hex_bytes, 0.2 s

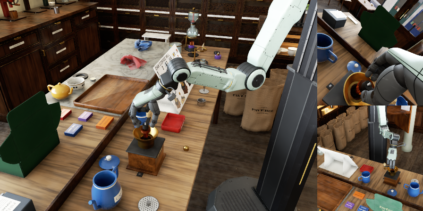R -54 608 872, 0 100 0, -99 0 16, 35, tips 19 29 148, 30 84 150, 8 84 150, -13 49 80. Base. Camera 817, 0 52 86, 100 0 0

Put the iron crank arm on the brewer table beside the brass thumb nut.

7FF80284A800800800B08800800800800800800800800800800800800800800800
